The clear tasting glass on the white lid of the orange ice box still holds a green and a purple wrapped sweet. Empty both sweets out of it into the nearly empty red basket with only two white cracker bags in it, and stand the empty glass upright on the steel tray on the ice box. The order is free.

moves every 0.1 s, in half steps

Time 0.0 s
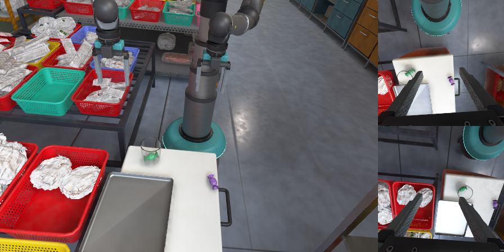C539 R446611439500600501600500496080e424531500 L529616448500600500600500497080e563565506

hold
R502498499498496501500 L504498500
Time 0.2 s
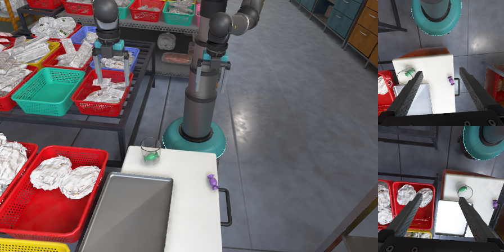C539 R446611439500600501600500496080e424531500 L529616448500600500600500497080e563565506

R504496500495488504500 L513494500
R511494500490474508500 L528486500
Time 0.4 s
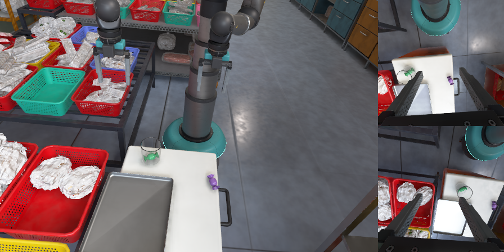C539 R446610439498600498600502503080e424531500 L531615448500600500600500496080e564565506

R517490500486458514500 L544478498
R523484498481446518500 L557470498
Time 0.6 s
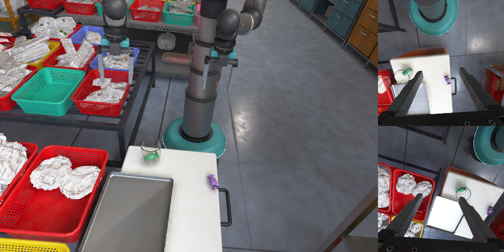C539 R448609439493599491598509520080e423530501 L537612448500600500600500496080e566565506

R527482498478438521500 L563466498
R529480498477432524500 L568464498
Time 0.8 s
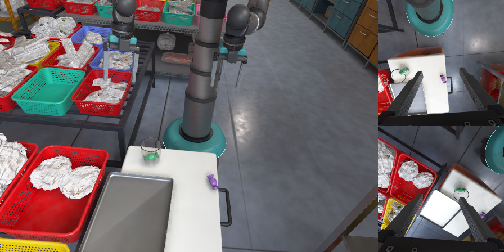C539 R451607439488597481589519542080e422528503 L544608447499600500600501496080e570566507

R533480496475428524500 L570466497
R531482497475434524500 L564468495500500500500e578496481
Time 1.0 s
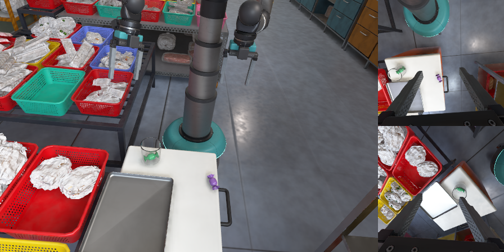C539 R455605439486594468572532562080e421526504 L551604447499600500600501496080e574566507

R526486496480448520500 L557470498e616486463
R522488496484456519500 L555472499e613478464
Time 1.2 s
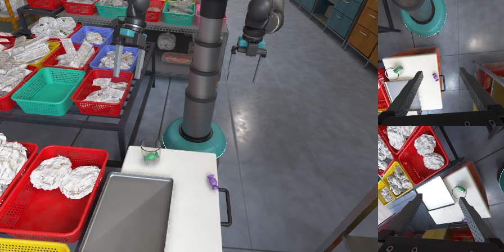C539 R458603438486590459557541571080e420526506 L557601447500600499600500496080e587564503

R524488495481452522500 L556472500e591474474
R526488496478444527500 L561468498e581470482
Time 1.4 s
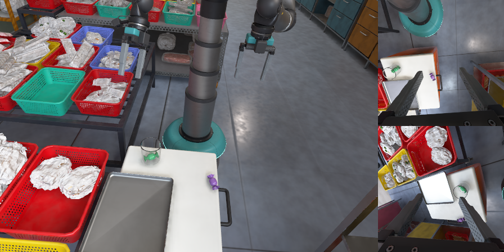C539 R460602438487586450538551577080e420525507 L563598447500600500600500496080e597562500

R529488498476440533500 L565466497e571468490
R528488496475440535500 L561470496e562468494
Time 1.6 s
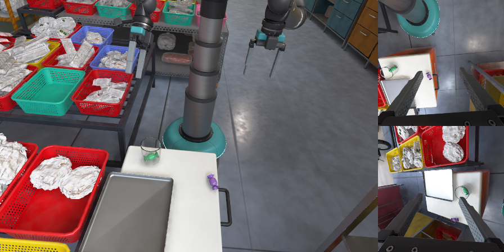C539 R463601438489581442520559578080e420525508 L569595447500600500600500496080e605558499

R526490496476440539500 L544476498e550472496
R524490495475442541500 L530484499e537478495
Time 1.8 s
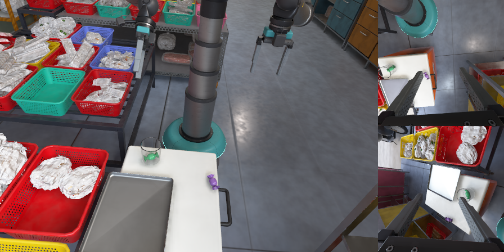C539 R466600437492574433493566574080e420525509 L574592447499600500600501496080e611555499

R524494495475444541500 L516492498500498500500e520488497
R522496496476446543500 L506498500e508496499
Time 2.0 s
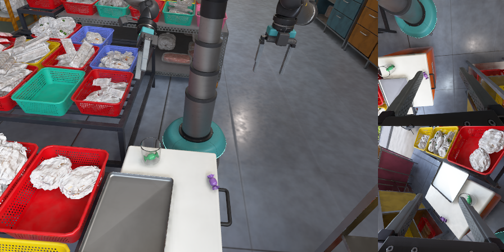C539 R468599437496566425467570564080e420526510 L576591446499600500600501496080e613554498

R518498496475450548500
R518500496476450550500
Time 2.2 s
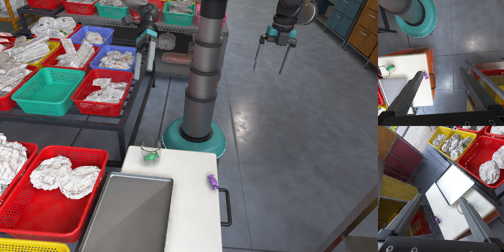C539 R471599436501557418438565545080e420527511 L576591446499600500600501497080e614553498

R516502496477450552500
R514504497474450555500
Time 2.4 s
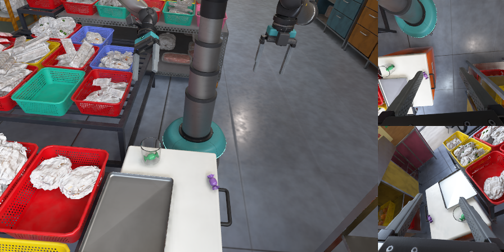C539 R472599436507551414419554525080e421528511 L576591446499600500600501497080e613553498

R513506495474452557500
R511508496476454556500
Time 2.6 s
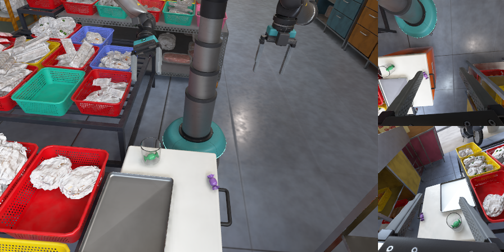C539 R474600435512544411407536505080e421529512 L576591446499600500600501497080e613553498

R509508496477458553500
R507508497480462548500
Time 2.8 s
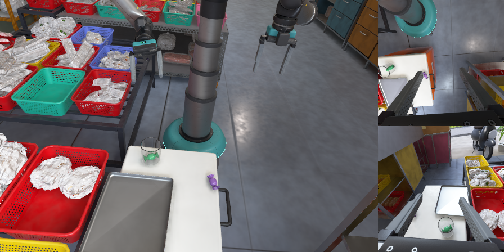C539 R474601435517541410403522492080e422530511 L576591446499600500600501497080e613553498

R506508498484472536500
R502506499490482523500
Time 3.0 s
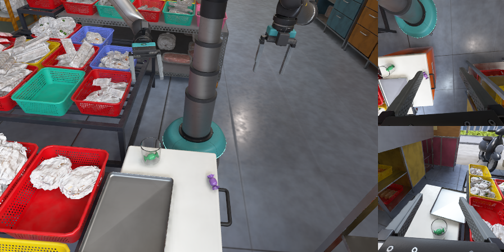C539 R475602435522538410403504478080e422530511 L576591446499600500600501497080e613553498

R502502499496490512500
R500500500
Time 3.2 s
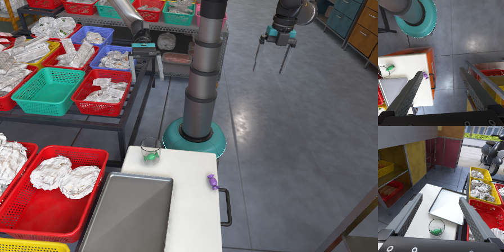C539 R475602435523537410403500475080e422530511 L576591446499600500600501497080e613553498

R500500500
R500500500500500500500
hold
R500502500 L500502500
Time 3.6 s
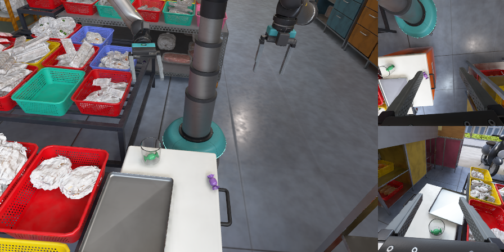C539 R475602435524538410403500475080e422530511 L576591446499600500600501497080e613553498

R500510500e500508496 L500508500e499508498
R500518500e500518496 L500518500e499518498
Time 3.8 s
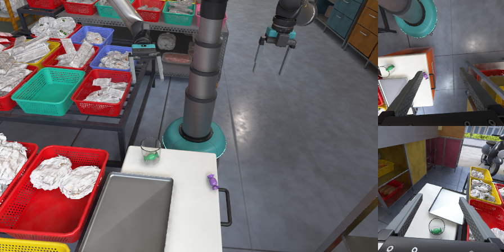C539 R475603435523538410403500475080e422531510 L576592446499600500600501497080e613554499

R499526498e500528500 L500526500e499528498
R500534500e500534500 L500534500e499536498
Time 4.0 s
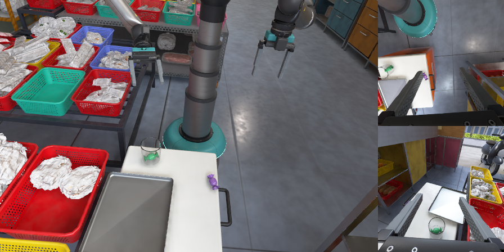C539 R475607435523538410403500475080e422533510 L576596446500600500600500497080e613557498

R501542502e500542500 L500542500e500542500
R500548500e502546499 L500548500e499544503
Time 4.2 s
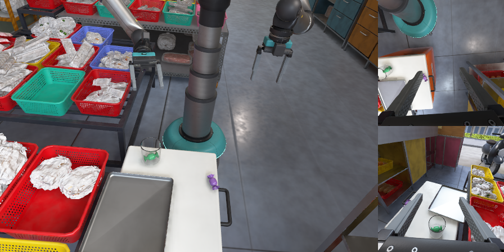C539 R475612435523537410403500475080e422538510 L576601446499600500600501497080e613561499

R500552500e504550500 L500552500e499544503
R500550500e504548500 L500550500e501542502
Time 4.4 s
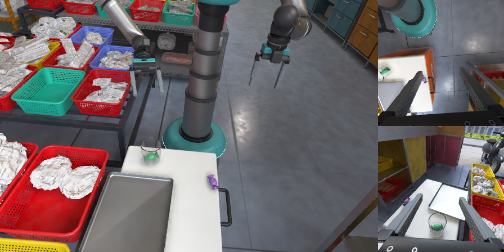C539 R475618435523537410403500475080e422543510 L576607446499600500600501497080e613566499

R500544500e502544499 L500544500e500542500
R500540500e500540500 L500540500e499542498
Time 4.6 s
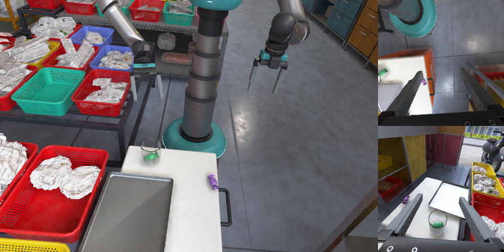C539 R475621435523537410403500475080e423548510 L576610446500600500600500497080e613571499

R500542500e500542500 L500542500e499542498
R498544501e500542500 L500542500e500542500
